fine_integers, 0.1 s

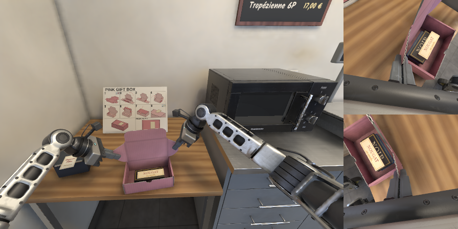R 587 -149 126, 25 46 -85, 91 -40 5, 1. L 601 96 113, 28 -67 -69, -94 -33 -5, 1. Base. Camera 128 -21 521, 87 -21 -45, -23 -97 0
58739,-14896,12563,-23337,-15505,-6962,100,60054,9603,11319,20697,-14997,9372,96,0,0,0

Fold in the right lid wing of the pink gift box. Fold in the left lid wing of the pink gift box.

57978,-14171,12162,-25690,-12248,-7533,20,59146,8828,10972,23040,-12322,10214,0,17,13,3
